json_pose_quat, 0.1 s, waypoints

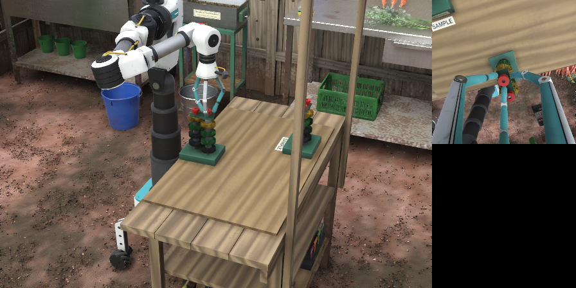R 356 -324 215, -1 0 -100, -72 -70 0, 33, tips 0 -23 200, 20 12 200, -20 11 199. Base. Camera 1195 -2225 1290, -34 79 -51, 92 39 0
{"arm": {"position": [0.356, -0.324, 0.215], "rotation": [0.001, 0.921, -0.390, -0.002], "gripper": 0.033, "thumb": [0.000, -0.023, 0.200], "index": [0.020, 0.012, 0.200], "middle": [-0.020, 0.011, 0.199]}, "base": [0.000, 0.000, 0.000]}

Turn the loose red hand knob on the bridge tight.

{"arm": {"rotation": [0.001, 0.918, -0.396, -0.002], "gripper": 0.032, "thumb": [0.000, -0.021, 0.200], "index": [0.018, 0.011, 0.200], "middle": [-0.019, 0.011, 0.200]}, "base": [0.000, -0.001, 0.000]}
